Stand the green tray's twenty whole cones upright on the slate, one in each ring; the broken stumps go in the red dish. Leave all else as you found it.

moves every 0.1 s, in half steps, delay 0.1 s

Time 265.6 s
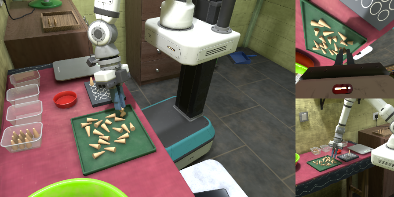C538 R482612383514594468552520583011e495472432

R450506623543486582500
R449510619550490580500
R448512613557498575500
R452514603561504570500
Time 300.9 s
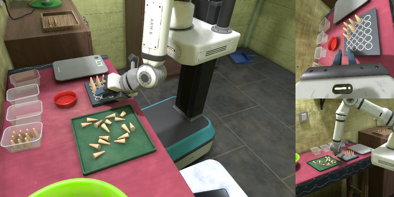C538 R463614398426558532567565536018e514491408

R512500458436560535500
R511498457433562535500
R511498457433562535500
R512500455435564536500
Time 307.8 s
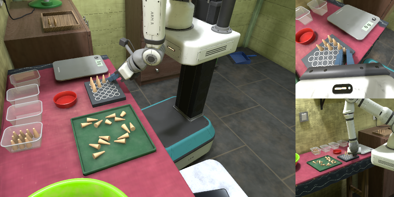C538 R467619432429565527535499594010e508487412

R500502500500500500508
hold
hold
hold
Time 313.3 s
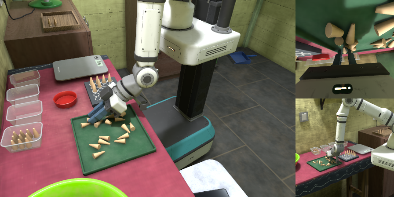C538 R458621376426563478525496403016e508493408

R500500500500500500497
R500498500
R500486500
R502476501
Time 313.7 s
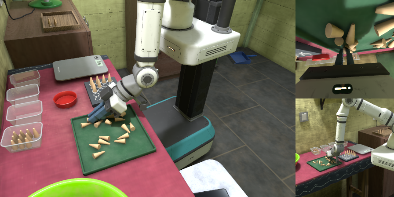C538 R458621376426563478525496403010e508493408

R502476504503494497500
R502484507504484493500
R503486515509468487500
R509488526513456479500
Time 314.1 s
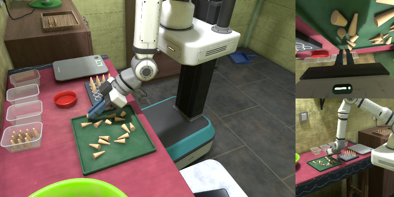C538 R459617376430566474532497405010e508489411

R511488533517450477500
R511490536517450477500
R513492537518450481500
R513494537520450483500
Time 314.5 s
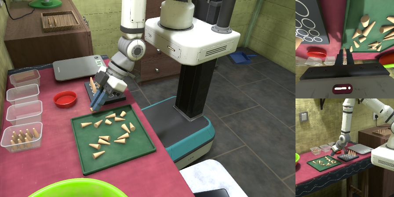C538 R461615383451579462561500421010e500479422

R514496536521448484500
R511496536524450487500
R513496537529456488500
R514496536534466484500
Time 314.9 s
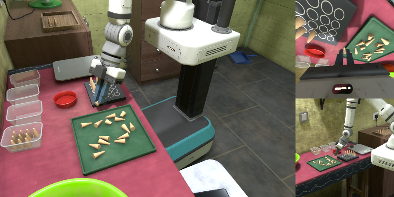C538 R463614391473589462585504447010e494473432

R511496536540484481500
R510498537542496481500
R513498537544492485500
R513498537546476492500
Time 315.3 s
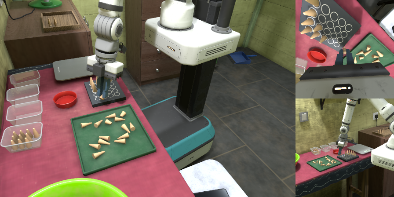C538 R466614398487598485591505458010e494470435

R512498539547458500500
R512498539546442508500
R513500537545432512500
R512500539545428515500
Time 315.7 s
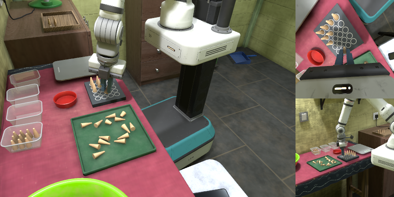C538 R468613406485598513598516492010e497471432

R512500539548424517500
R510500537550422519500
R510502537551422520500
R509504539551420520500
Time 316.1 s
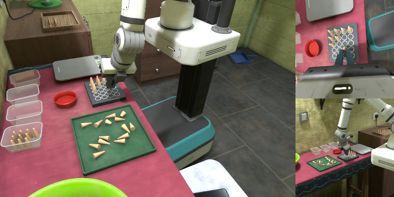C538 R470614413462587531585520548010e504474425

R506502536550420519500
R504504529547424519500
R502506520535442514500
R500506513522462508500
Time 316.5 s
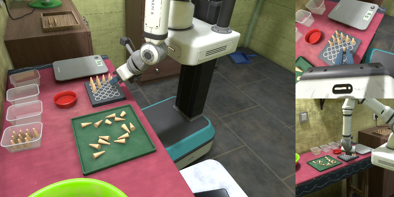C538 R471615420434570529545505589010e513480416

R498502506510482503500
hold
hold
hold
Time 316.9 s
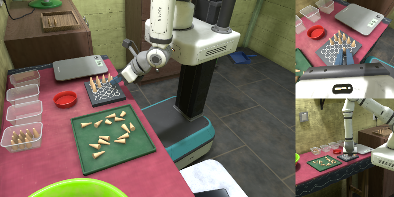C538 R471615421429566526534500594010e515483413

hold
R486506507
R473512514503502500500
R466514516504502498500
R470512511504500498500
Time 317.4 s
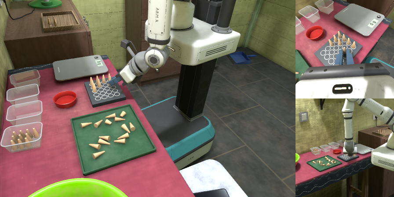C538 R469616422430566527535500594010e512485413

R481510507
R490510505
R496506502
R499502502499500502510
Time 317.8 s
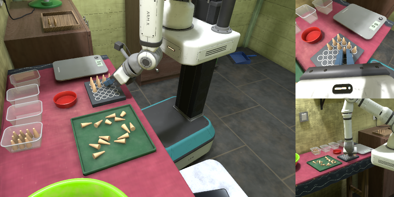C538 R464619424430566528535497594010e507487413

hold
R500500500500500500500
hold
R501500498
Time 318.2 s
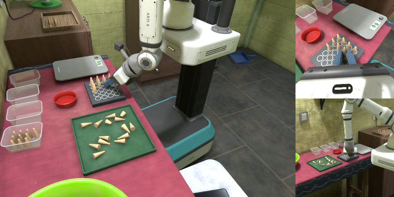C538 R464619424430566528535498594020e507487412

R508492497
R516484493
R515482492497504500500
R510488488491510498500
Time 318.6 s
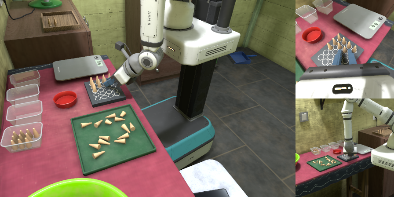C538 R466618423430566528535498594020e509486413

R502490476480528493500
R497490463467548490500
R495492456456564484500
R492494454450574481500
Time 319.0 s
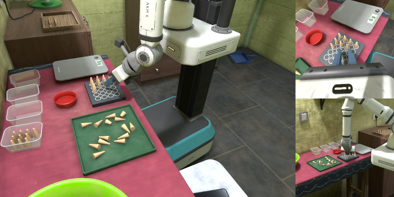C538 R467615419438572531551508585020e509481416

R491496453447576479500
R491498453446576480500
R491498453446574480500
R489496454449572480500
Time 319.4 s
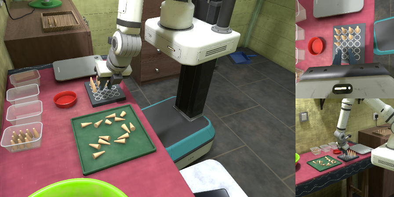C538 R465614409465590527588522543020e501475425

R488496453449568483500
R489498454451564487500
R491500453450552491500
R491500453449536496500
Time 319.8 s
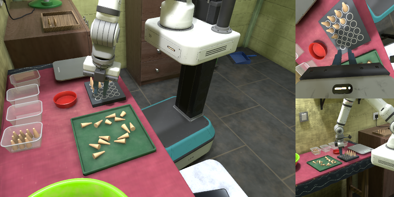C538 R463614400484599505598517490020e495472431

R489500454449516504500
R486500454451504511500
R489502454453508512500
R491502453456520512500
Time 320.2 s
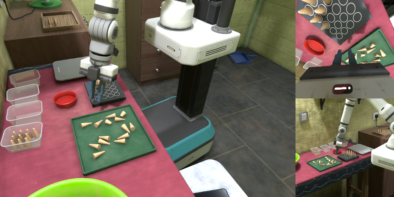C538 R460614390482595474595510470020e492472434

R489500451461534509500
R488502453467544508500
R488502453471548509500
R486504454474548512500
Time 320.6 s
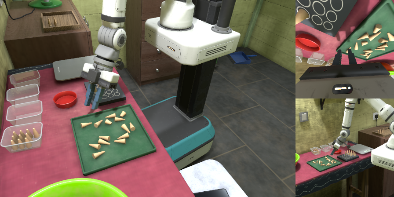C538 R458614381468583454586505449020e492476429

R488506456476548513500
R490508463480548514500
R494508474484538513500
R496506486489524509500
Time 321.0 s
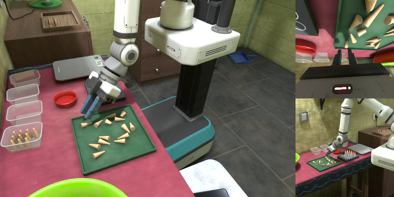C538 R455615372446572456564501423020e498483419

R497506497495512506500
R498502499
hold
hold
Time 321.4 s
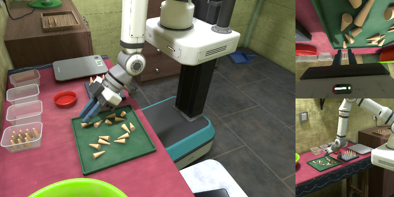C538 R455617370438567459554500416020e501487415

hold
R500508500
R503516500501500498500
R503522500
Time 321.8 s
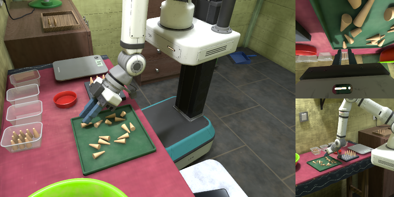C538 R455617370438567459554500416020e501487415

R500520500
R499516502
R500510500
hold
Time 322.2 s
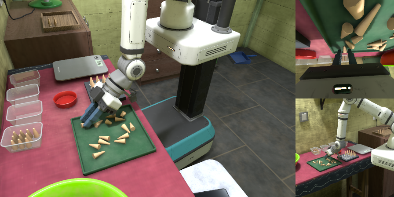C538 R455621370438567460554500416020e500491413

R500502500500498500490
R500502500
R500502500500500500500
hold
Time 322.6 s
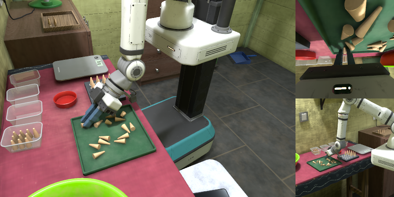C538 R455622370438567459555500416011e500491413

R500500500500500500497
hold
R502498501
R502486501
R500476500
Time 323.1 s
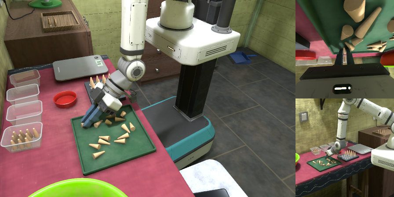C538 R455622370438567459555500416011e500491413

R500476503503494497500
R502484507505486494500
R504486517512472489500
R509486526517462486500
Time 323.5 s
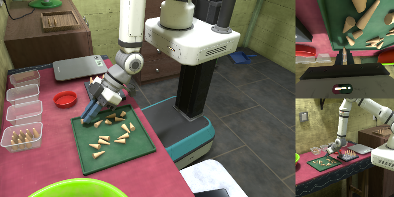C538 R455618371443570457560500420011e499487416

R513488534520456486500
R514490539522454487500
R514492539525452489500
R514492539529452491500
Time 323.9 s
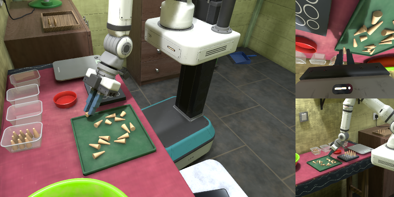C538 R458615378463581454581504442011e494479425

R514496539535458490500
R513496537539468488500
R512496539543484487500
R512496539546494486500
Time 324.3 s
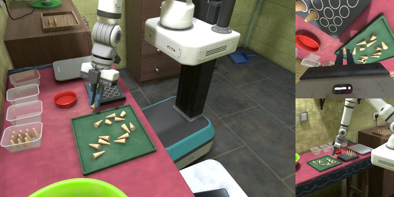C538 R460614385480593467594508467011e492474432

R514496539547490491500
R516498537548478493500
R513498540547462503500
R513498540548448509500
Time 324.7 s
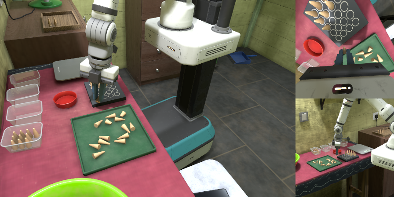C538 R463614393487599497597512480011e494473431

R513498540548438515500
R513500540548434517500
R513502540550434519500
R512500539550432522500
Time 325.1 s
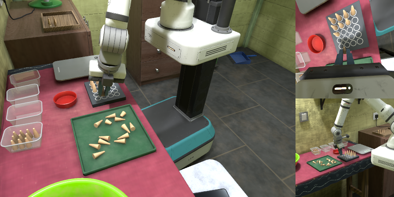C538 R466614401472594521594521528011e500475426

R512500539551430523500
R510502540553428524500
R507504538553428524500
R504506532550432522500
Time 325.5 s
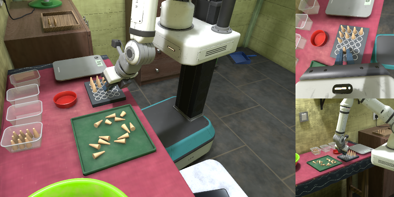C538 R468614409445577532565515575011e508479418

R503506521538448517500
R500504513524466512500
R499502507510484506500
hold
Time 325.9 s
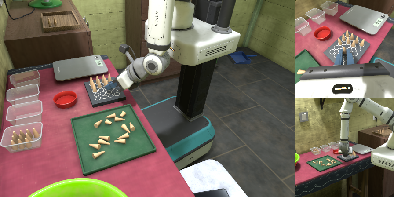C538 R468615413427562528536500593011e514486411

R500500500
R500500500500500500500
hold
R492504503
R478510507
R470514511503500500500
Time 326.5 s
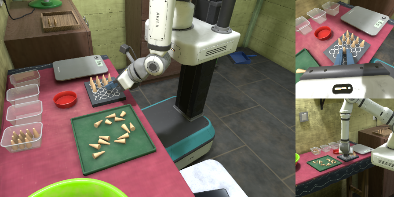C538 R468615413426562527535500594011e514487411

R468514512
R477512509
R485510505
R493506502
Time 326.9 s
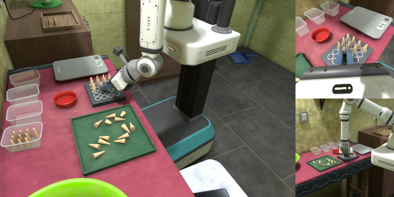C538 R462618416427562528535499594011e509489410

R497504500
R500502500500500500505
hold
hold
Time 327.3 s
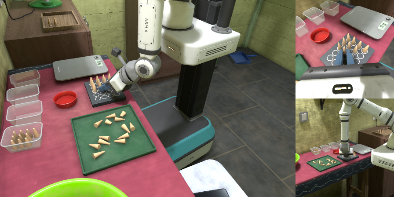C538 R461619416426562528535499594011e508490410

hold
hold
hold
R504494498
R513486498
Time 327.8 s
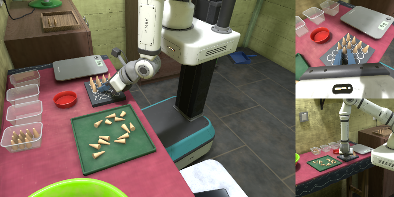C538 R461619416427562528535499594016e508491410

R518480489
R519482477498498499500
R519486453495498493506
R523488420492502485500
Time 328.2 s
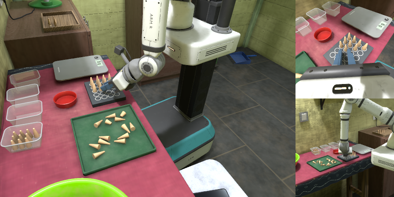C538 R464616413427563527534499594016e511488411

R524490392490508475500
R523496378486510467500
R520502378484508460500
R518506386481506458500
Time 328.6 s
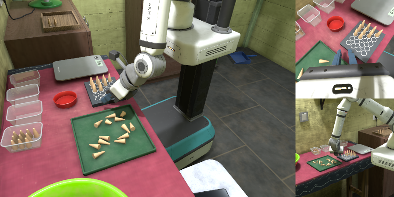C538 R469615391441577525538500592022e514484412

R514512409484504463500
R508514438488502474500
R506514468493500484500
R502506488
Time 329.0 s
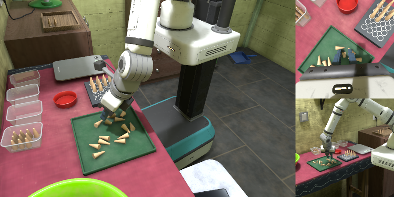C538 R472617375460590518541500591022e511485412

hold
R499500502
hold
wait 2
R502508501
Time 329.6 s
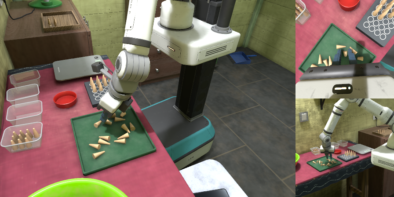C538 R472617374462591517540500591022e510486412

R502516501499498502500
R502522501
R500520500
R500516500
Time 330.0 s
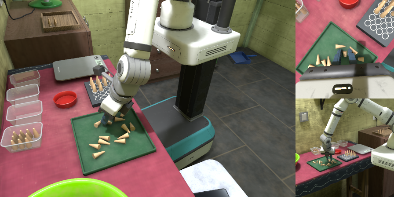C538 R472621374461591517540500592022e510488411

R500510500
R500506500
R500502500500500500491
hold
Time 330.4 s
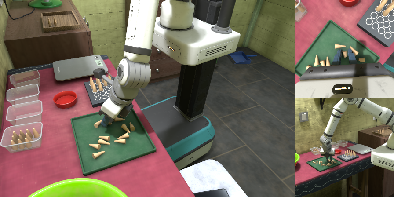C538 R472623374461591517540500592022e509490410

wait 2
R500500500500500500495
hold
R500498500
R500486500
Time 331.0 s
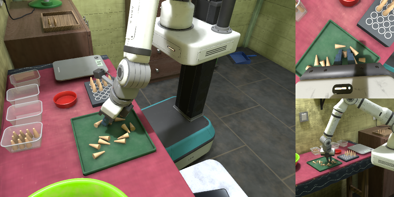C538 R472623374461591517540500592015e509490410

R499476502
R488470508500502500500
R472474518500508500500
R439476538500516500500
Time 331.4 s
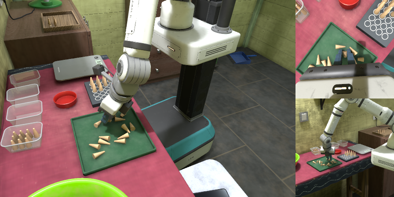C538 R471619375461591517540500592015e509487412

R408478558500524500500
R388480573500528500500
R384486575500530500500
R389494571500528500500
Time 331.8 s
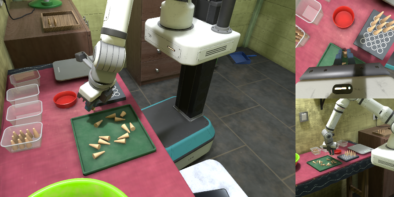C538 R455614385464591522553500585015e499484418

R399500563502526501500
R426506547502520501500
R455510528502512501500
R482508511
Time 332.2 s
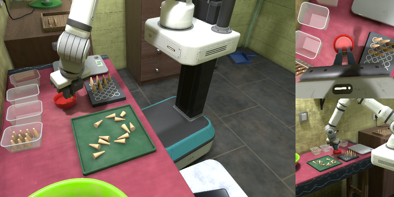C538 R435614397469591528567500574015e486486425

R495504503
hold
hold
R501512498
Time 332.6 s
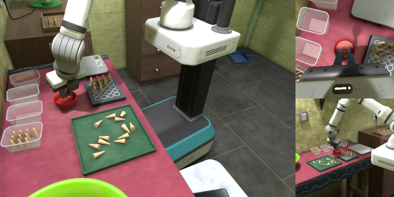C538 R432615399469590529569500573015e484487425

R501524498
R501532498
R500528500
R502520501
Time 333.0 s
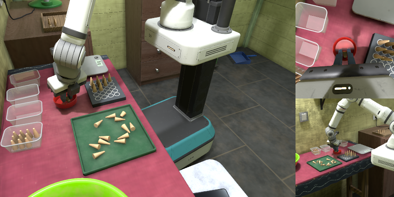C538 R433620399469590529569500573015e483490424

R500512500500500500510
R500506500500500500506
hold
hold
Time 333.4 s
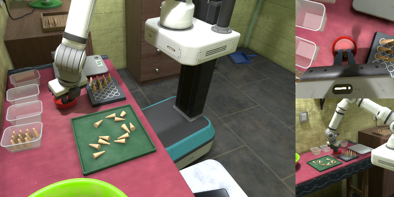C538 R433623399469590529569500573020e482492423

R500496500
R500486500
R503474500
R508464497499498502500
